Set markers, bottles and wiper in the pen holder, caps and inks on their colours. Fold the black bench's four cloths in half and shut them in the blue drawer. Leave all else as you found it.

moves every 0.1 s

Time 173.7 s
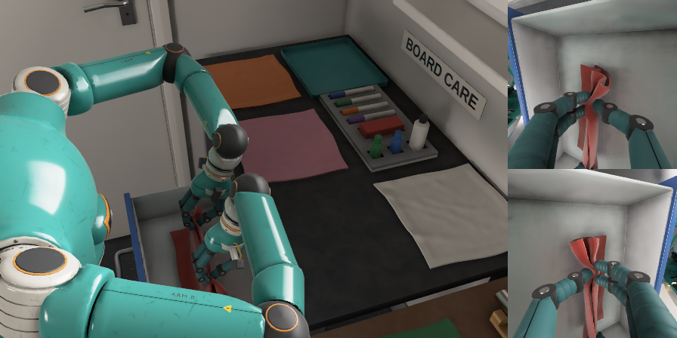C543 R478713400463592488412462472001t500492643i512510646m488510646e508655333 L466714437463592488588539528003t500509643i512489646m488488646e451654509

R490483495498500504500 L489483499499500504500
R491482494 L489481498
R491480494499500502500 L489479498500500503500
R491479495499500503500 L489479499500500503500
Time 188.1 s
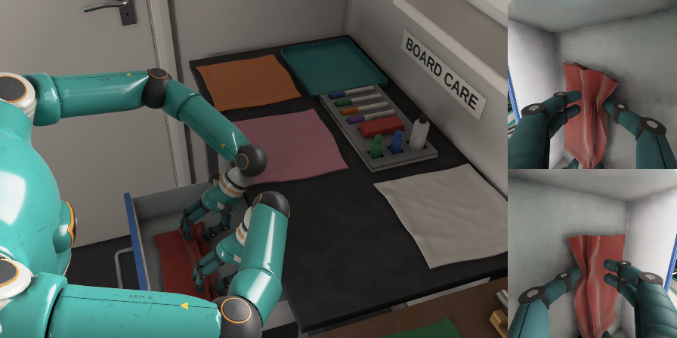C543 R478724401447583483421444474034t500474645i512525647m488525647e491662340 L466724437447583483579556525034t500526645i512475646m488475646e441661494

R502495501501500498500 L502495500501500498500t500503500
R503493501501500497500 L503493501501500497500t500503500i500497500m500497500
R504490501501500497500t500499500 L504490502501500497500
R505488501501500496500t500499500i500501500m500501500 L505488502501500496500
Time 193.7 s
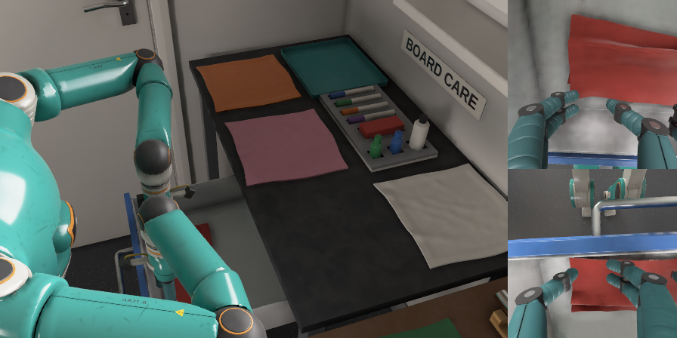C543 R457720393495600498470500595040t500471645i512528646m488528647e493651329 L446720432495600499531500405039t500529645i512473646m488473646e433655506

hold
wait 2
R500502500 L501502500
R500504500 L501504500
R500506501 L500506500
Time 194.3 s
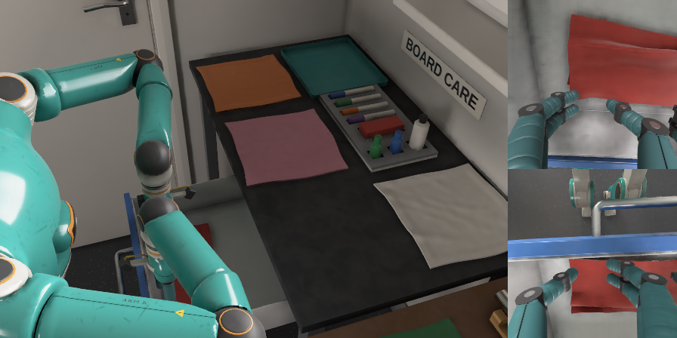C543 R457720393495600498470500595040t500471645i512528646m488528647e493652328 L447720432495600499531500405039t500529645i512473646m488473646e433656506

R501507501 L500507500
R501508500 L500508500
R500508500 L500508500
R500508500 L500508500
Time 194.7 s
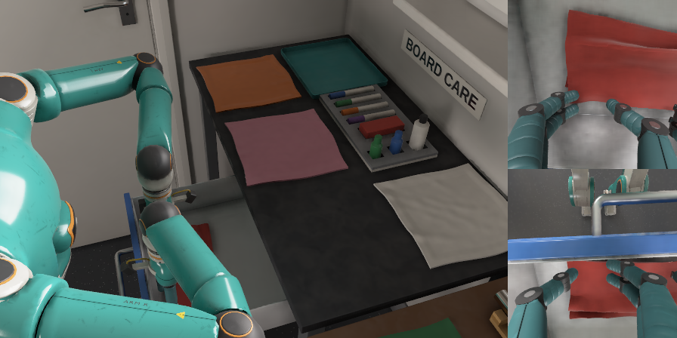C543 R457724393495600498470500595040t500471645i512528646m488528647e493654329 L447724432495600499531500405039t500529645i512473646m488473646e433658505

R500508500 L500508500
R500507500 L500507499
R500506501 L501506499
R500505501 L500505500
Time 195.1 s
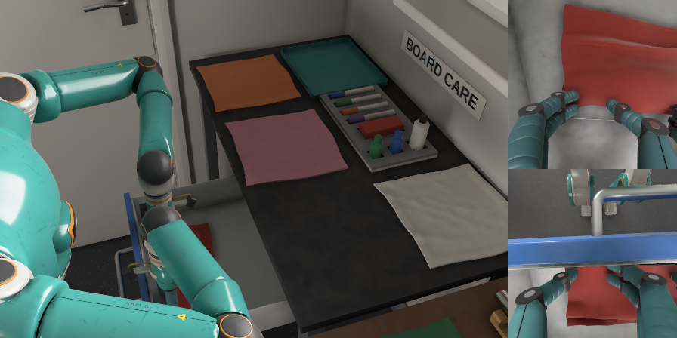C543 R457727393495600498469500595040t500471645i512528646m488528647e492656329 L447727432495600499531500405039t500529645i512473646m488473646e433660505

R500504500 L500504501
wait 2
L500500500i500499500
hold
Li500499501
R500501500 L500501500
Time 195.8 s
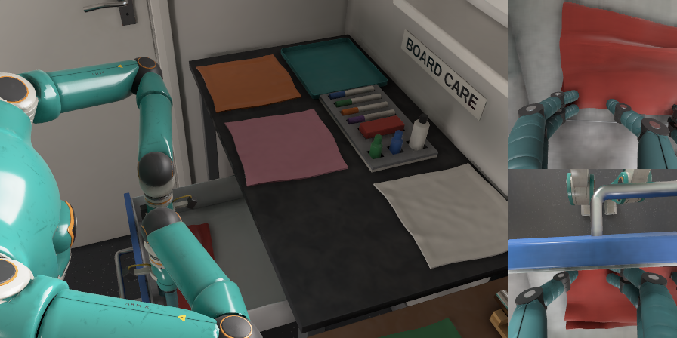C543 R457728393495600498469500595040t500471645i512528646m488528647e492656329 L447728432495600499531500405040t500529645i512472646m488473646e432660505

R500502500 L500502500i500499501
R500502500
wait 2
R500501501t500504500i500498500m500497500 L500501499t500497500i500502500m500502500
Rt500511497i500492498m500492498 Lt500491498i500507498m500507499
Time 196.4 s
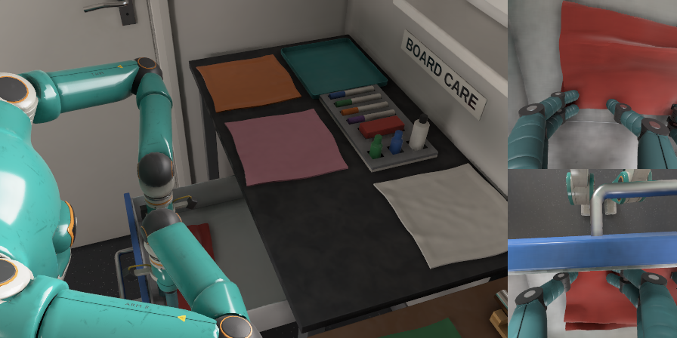C543 R457728394495600498469500595039t500471645i512528646m488527646e492657329 L447728432495600499531500405039t500529645i512473647m488473646e432661505

R500501501t500520494i500485496m500485496 L501501499t500483495i500514496m500513497
R500500502t500523491i500482494m500481494 L501501499t500476491i500519494m500518495
Rt500518493i500485496m500483495 L501501498t500480492i500517495m500516495
R499500502t500510497i500490498m500489498 Lt500488496i500512497m500511497
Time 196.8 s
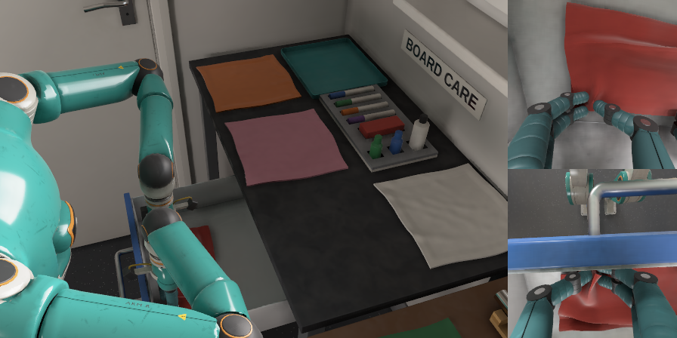C543 R457729394495600498469500595001t500493638i512511641m488512642e492657330 L447728431495600499531500405000t500507638i512490642m488489642e433661504

Rt500502501i500496501m500494500 L500500498t500498501i500505500m500504500
R499500502t500499503i500499502m500496501 Lt500503504i500500502m500500502
Rt500498503i500501502m500497501 L501500498t500506505i500497503m500497503
R500500502t500498502m500498500 L501500498t500509505i500494503m500494503
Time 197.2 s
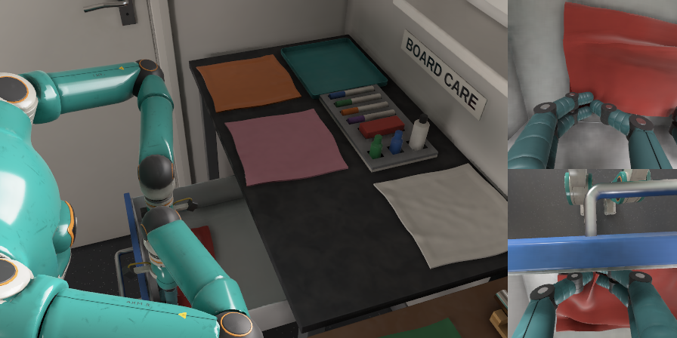C543 R456729395495600498469500595001t500492641i512509644m488511645e492657331 L447728430495600499531500405000t500506641i512493643m488492643e433661504

Rt500498502i500502501m500499500 Lt500510505i500492504m500492504
R499500502i500501501m500499500 L500500499t500506503i500495503m500496502
L501500498i500496502m500498501
R500501502t500502500i500498500m500497500 L501501498t500497499i500501500m500503499
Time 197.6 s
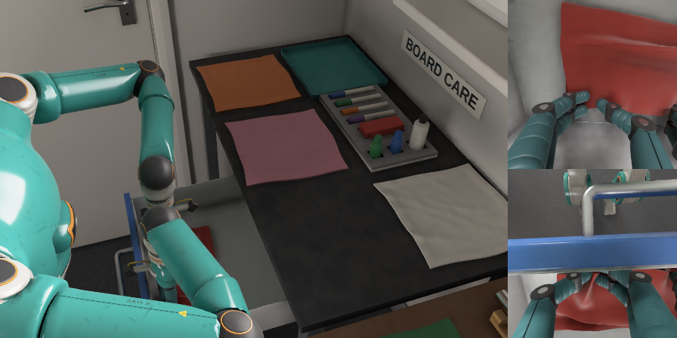C543 R456728396495600498469500595003t500490643i512510645m488510645e492657331 L448728430495600499531500405011t500514645i512488646m488486646e434661503

R500501502t500508497i500494498m500493498 L500501498t500490496i500506498m500508497
Rt500513494i500490496m500489496 L500501498t500483492i500512495m500513494
R499500501t500516492i500488495m500486494 Lt500482491i500514494m500515494
R499500502t500516492i500489496m500486494 L501500499t500486493i500512495m500512495
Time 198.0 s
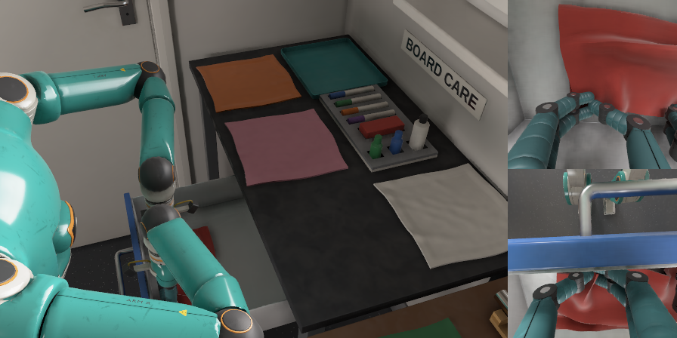C543 R456729396495600498469500595000t500494642i512503642m488509645e492658332 L448728429495600499531500405000t500502640i512495643m488495642e434662502

Ri500492497m500485494 L501500498t500490495
R500501502t500515492m500484493 Lt500490495i500509496
Ri500495498 L500500499t500506506i500497504m500497504
hold
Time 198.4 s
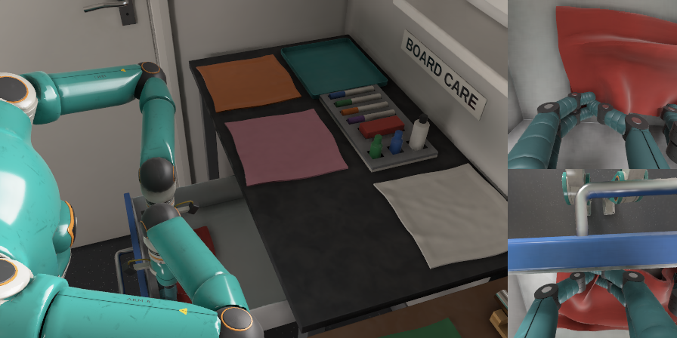C543 R456729397495600498469500595000t500495642i512500642m488509645e492658333 L448728428495600499531500405000t500502641i512496644m488495644e435662502

Rt500515492 Lt500504504i500499503m500499503
Ri500494497m500483493 Lt500499502i500502501m500503501
Lt500496501i500503501m500505500
Rt500516491 Li500504501m500505500
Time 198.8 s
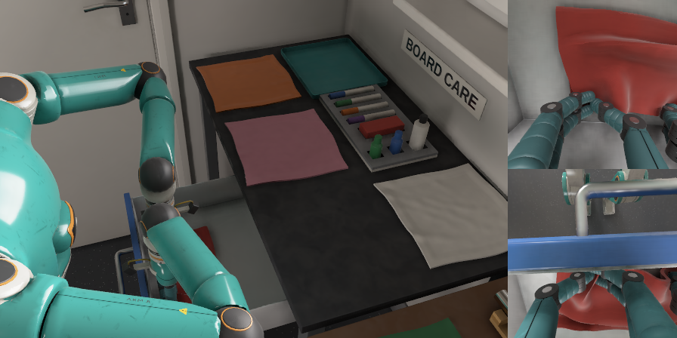C543 R456729397495600498469500595000t500495643i512499642m488509646e492658333 L448728428495600499531500405000t500505646i512496646m488495647e435662502

Lt500497499i500501500m500502499
Lt500488493i500509496m500510495
Lt500481489i500514493m500516492
Lt500485492i500511495m500512494
L500501501t500494497i500505498m500506498
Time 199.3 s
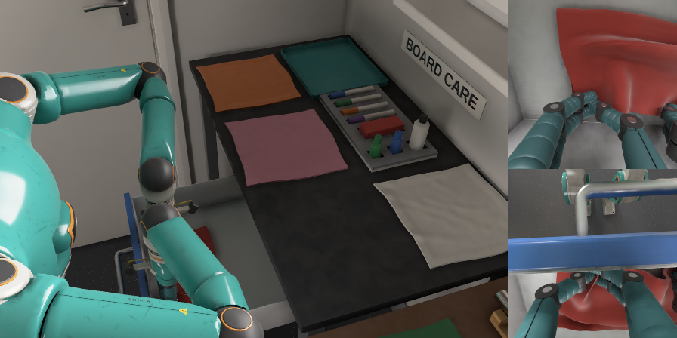C543 R456729397495600498469500595000t500495643i512499642m488509646e492658333 L448728429495600499531500405000t500502645i512498646m488497646e435662502

L499501502t500509500i500491500m500492500
L499501502t500507501i500495501m500496501
L500501502t500510501i500488501m500491500
L500500502t500504501i500492502m500497500
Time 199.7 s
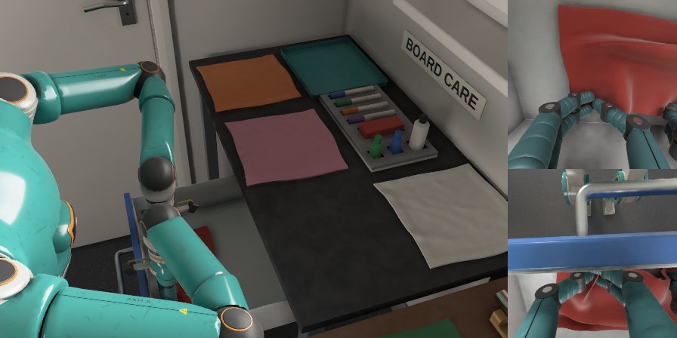C543 R456729397495600498469500595000t500495643i512499642m488509646e492658333 L448728429495600499531500405000t500510645i512493645m488491647e434662503

L499500502t500510500i500483501m500491500
L499501502t500505500i500490501m500498500
L500501503t500509500i500484500m500491500
Lt500504500i500490501m500497500
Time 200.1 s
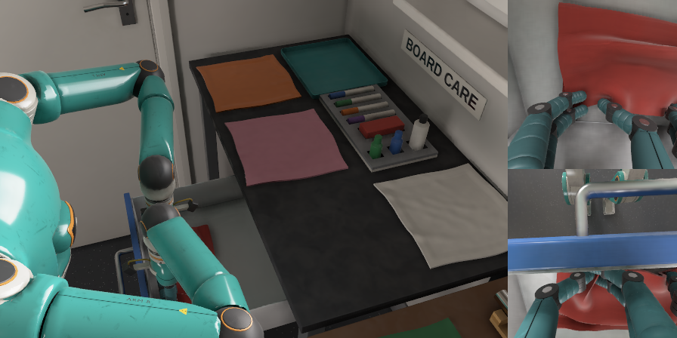C543 R456729397495600498469500595000t500495643i512499642m488509646e492658333 L448728430495600499531500405017t500517645i512482645m488485647e434661503

L499500502t500509500i500485501m500492500
L499500502t500507500i500490501m500496500
Lt500510500i500488501m500494500
L500500502m500495500
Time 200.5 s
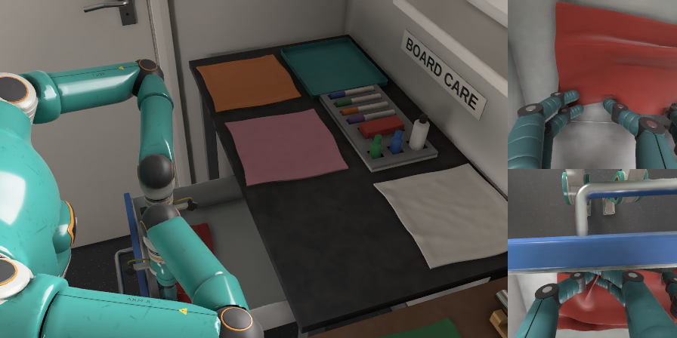C543 R456729397495600498469500595000t500495643i512499642m488509646e492658333 L447728431495600499531500405034t500526645i512472646m488479647e433661504

Lt500507500i500491501m500495500
L499501502t500507500i500492500m500494500
L499501502i500494500
L500500502i500493500
